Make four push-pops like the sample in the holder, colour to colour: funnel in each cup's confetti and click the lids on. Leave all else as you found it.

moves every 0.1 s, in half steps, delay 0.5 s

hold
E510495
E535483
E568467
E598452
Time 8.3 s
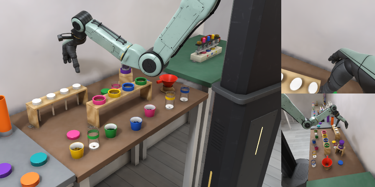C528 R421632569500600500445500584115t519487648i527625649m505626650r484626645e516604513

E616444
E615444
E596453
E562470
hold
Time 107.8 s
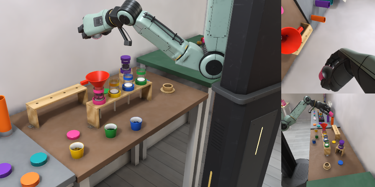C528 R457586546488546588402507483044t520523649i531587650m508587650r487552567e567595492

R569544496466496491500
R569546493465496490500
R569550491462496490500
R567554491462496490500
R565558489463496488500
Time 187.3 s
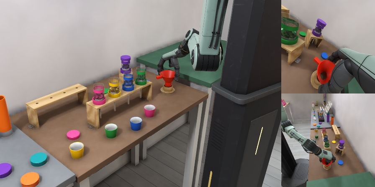C528 R541660606498600498431500573086t520505648i531610650m508608650r487552567e563595503

Ri499496501m500499500
Rr500500501
Rt500506500
R500500500t500504500i500497500
Rt500501500i500499500m500499500
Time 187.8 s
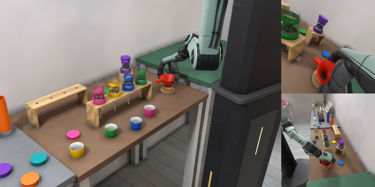C528 R541665606498600498431500573086t520504649i531610649m508608650r487551569e563595504

Rt500499500i500501500m500501500r500500499
hold
Rt500499500i500501500m500502500
Ri500501500
Rt500497500i500503500m500503500
Rt500493500i500506500m500507500r500499503
Rt500491500i500508500m500510500r500499506
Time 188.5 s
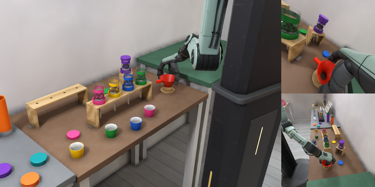C528 R541665606498600498431500573089t520502648i531611650m508609650r487551569e563595503

R497500503t500492500i500504501m500509500r500498508
R496498504t500495500i500504500r500499506
R497482503r500499504
R497464503
R483448511r500500502
R463442525r500500501
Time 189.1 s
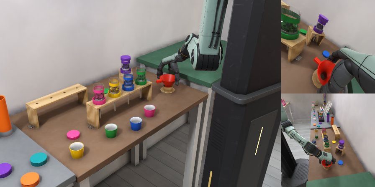C528 R541665606498600498431500573104t519495648i531618650m508617650r487550572e563595503

R442458543
R426480553501500499500
R419498557
R420510556
R429524550503500500500
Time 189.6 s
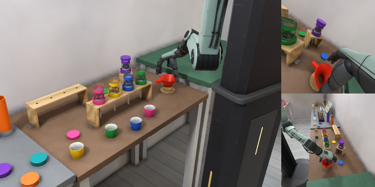C528 R539658608498600498431500573113t519490648i531622650m508622650r487548579e563595504

R439536543
R460540528
R482534513
R496520501
hold
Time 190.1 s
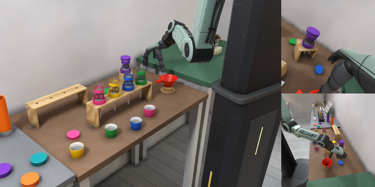C528 R519653622500600499431501573113t519490648i531622650m508622650r487549580e558592519

R501502499
hold
hold
hold
hold
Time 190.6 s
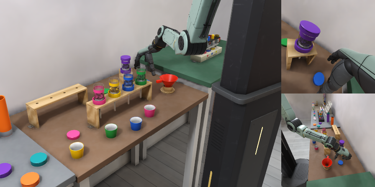C528 R509661629500600499431500573113t519490648i531622650m508622650r487549580e554589528

R500526500t500503500i500497500m500499500
R500552503t500506500i500494500m500495500
R500556500t500509500i500491500m500492500
R500548500t500510500i500491500m500490500
R500540500t500510500i500490500m500489500
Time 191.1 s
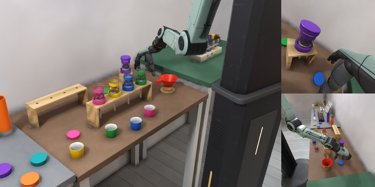C528 R510662629500600500431500573113t519490648i531622650m508622650r487549580e554589528

R500532500t500510500i500490500m500489500
R501524499t500511500i500489500m500489500
R500514500t500511500i500489500m500489500
R500508500t500510500i500489500m500489500
Rt500510500i500489500m500489500
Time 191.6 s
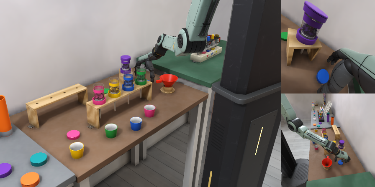C528 R509673629500600499431500573094t520500649i531612650m508614650r487549580e553587532

Rt500509500i500489500m500489500
Rt500510500i500495500m500495500
Rt500505500i500495500m500495500
Rt500503499i499498499m500498499
Rt501511498i499494499m500494498r500500497
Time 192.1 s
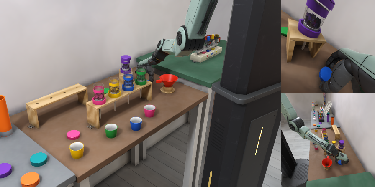C528 R510679629500600500431500573061t520515649i531595650m508596650r487549580e553586534

R500498500t501520496i499491498m500491497r500500496
R500480500t502522496i499490498
R499458499t501523496i499488498m500489497r500500497
R499432496501498499500r500500497
R497414491500496500500r500500497
R496402487500494500500r500501497
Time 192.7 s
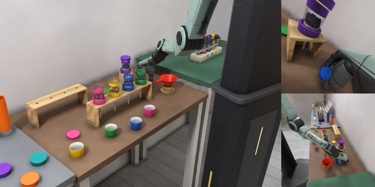C528 R510679629500600500431500573047t519520649i531586650m508586650r487549579e553586534

R494400480499494499500r500501497
R490402470497496500500
R488406459499496501500r500501497
R483412446499494501500
R481420438497494500500
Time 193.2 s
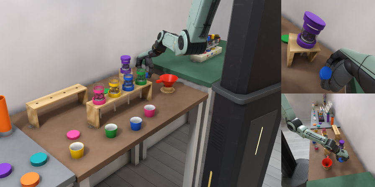C528 R509664628500600501430499572045t519522649i531585650m508586649r487549573e554589528

R476430428499494499500r500501499
R474442419
R472454412497496500500
R470466406497494500500
R468478402497494500500
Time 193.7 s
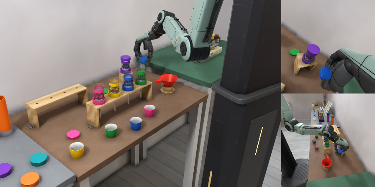C528 R506638618499600501427499568045t519521649i531585650m508586649r487550569e555592518

R467490401497494500500
R468502399497494500500
R470512401499496501500
R471522408499496501500
R474532416499494501500
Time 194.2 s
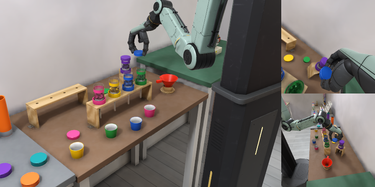C528 R499623595500600501424499565045t519521649i531585650m508586649r487551568e558595505

R482534442
R490530467
R496518487497498500500
hold
hold
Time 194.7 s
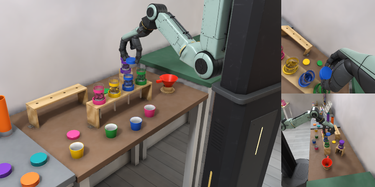C528 R491624568500600501421500562045t519521649i531585650m508586649r487551568e566595488

hold
hold
R499508499
R500518500
R500520500
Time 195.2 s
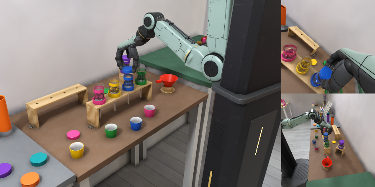C528 R488630559500600500420500560045t519521649i531585650m508586649r487551568e571595484

R500516500
R500514500
R500516500
R500514500
R501518499500500500500
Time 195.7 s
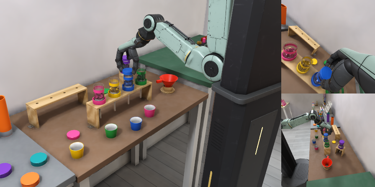C528 R488632559500600500420500560045t519521649i531585650m508586649r487551568e571595483

hold
R500518500
hold
hold
R501512499t501517497i499492498m500492498
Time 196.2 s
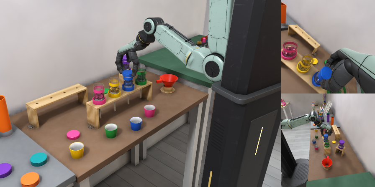C528 R488635559499600500420499560045t519521649i531585650m508586649r487551568e572595483

R501508499t500506500i500497500m500497500
R500506500t500499500i500501500m500500499
R501500499m500501500
R501492499t500500499
R500484500t500499500i500501500m500501500
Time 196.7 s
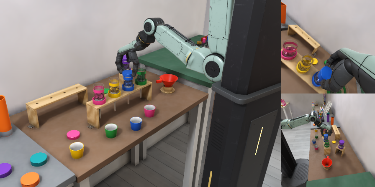C528 R488635559499600501420499560045t519521649i531585650m508585649r487551568e572595483

R497476503t500498500i500503500m500503500
R491474506t500494500i499510500m500509500r500499503
R480480517t500493500i499512500m500511500r500499506
R470488527t500491500i499512500m500512500r500499506
R464494532t500491500i500511500m500511500r500499507
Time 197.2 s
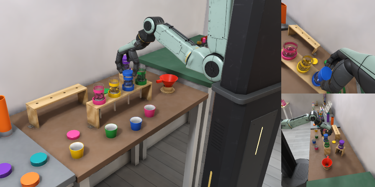C528 R488634559500600500420500560049t519519648i532586650m508587649r487551568e572595483

R463500534t501492500i500509500m500509501r500499506
R472506525r500499504
R483510514t500499500m500503500r500499502
R494514506
R499518501
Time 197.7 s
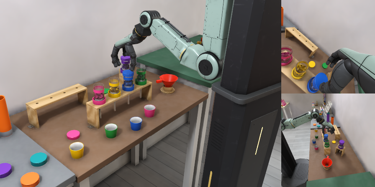C528 R483629564500600500420500560072t519509648i531601650m508601649r487550574e567595488

R500522500
R503528500
R503536500
R501542499t500502501
Rt500503501
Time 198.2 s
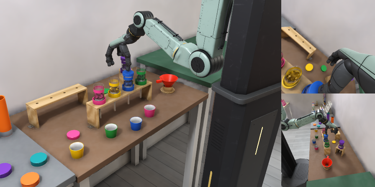C528 R477631569500600500420500560085t519504648i531608650m508608650r487548579e561595494

Rt501504501
Rt501505501
Rt501506501
R507534493t501507501
R506518494t501507502
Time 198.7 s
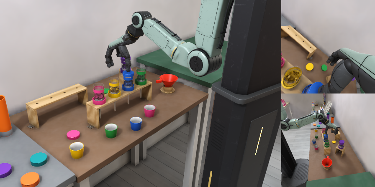C528 R477632569502600498420503560088t519501648i531608650m508608650r487548579e560595496

R503500497t501507502
R490484513
R476474530
R457492551t500500499
R443520565t499497499
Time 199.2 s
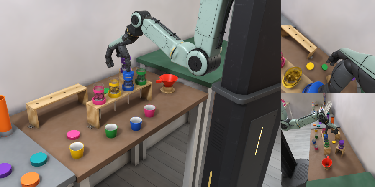C528 R477632569504600497420505560086t519503648i531608650m508608650r487548579e559595497

R440542570t499496499
R443554570
R450564563
R459574555
R470584544
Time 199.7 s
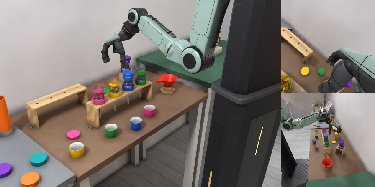C528 R470630577500600499420501560081t520508649i531608650m508608650r487548579e555595501

R481592532
R494596517
R506592503
R509572497
R507548496
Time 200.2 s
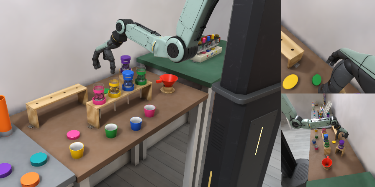C528 R456648595500600499420501559084t519505649i531608650m508608650r487548579e542590516

R503522497
R501506499
hold
hold
hold
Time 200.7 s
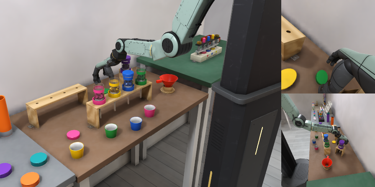C528 R456671598500600500420500560084t519504649i531608650m508608650r487548579e537588522

R500518500t500503500i500497500m500496500
R500534500t500506500i500493500m500493500
R500532500t500509500i500490500m500490500
R500522500t500511500i500490500m500490500
R500510500t500510500i500490500m500489500
Rt500510500i500489500m500489500
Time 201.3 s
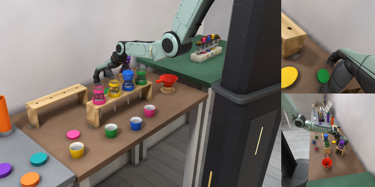C528 R456673597500600500420500560084t519505649i531608650m508608650r487548579e537588522

Rt500510500i500489500m500489500
Rt500510500i500495500m500495500
Rt500498500i500496500m501500500
R500500500t501507499i500497499m500497499r500500499
R500484500500502500500t501515497i499493498m500492497r500500497
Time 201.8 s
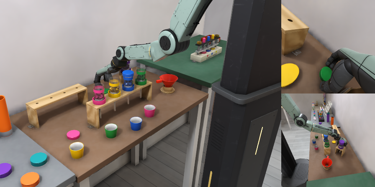C528 R456679597500600500420500560058t519516649i531593650m508593650r487548579e535586524

R501462499500506500500t502523496i499491498m499490497r500500496
R504438499501512501500t501521496
R507424496500518500500t501522496i499488498m500488497r500500497
R511414494500520500500r500500497
R517410492500522500500r500500497
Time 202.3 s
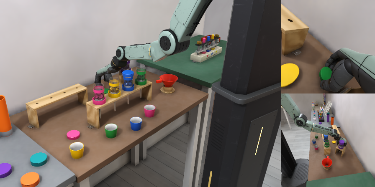C528 R456678597500600500420500560047t519520649i531585650m508587650r487548579e535586524

R530412487499524499500r500501497
R540414483499524499500r500501497
R551420478499524499500
R561428471499524499500r500501497
R570440468499524499500
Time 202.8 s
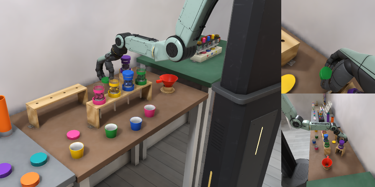C528 R458659596499600500430499571045t519521649i531585650m508586650r487548573e541590517

R578450465500524497500
R584464462500524497500t502523496r499502499
R588476461499526499500
R587488462499524499500
R582496464499522499500
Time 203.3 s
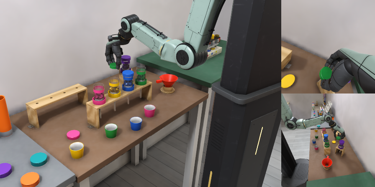C528 R472636590499600500448499585045t519521649i531584650m508586650r487550569e549594507

R564504471499518499500
R543510481499512499500
R521508490
R507504496500502497500
hold
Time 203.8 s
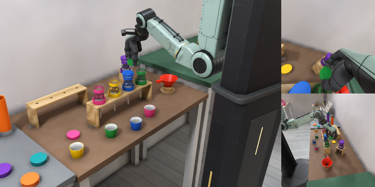C528 R495629580499600501469499595045t519521649i531584650m508586650r486552567e563595492

R500500500499500499500
hold
hold
R500510500
R500518500
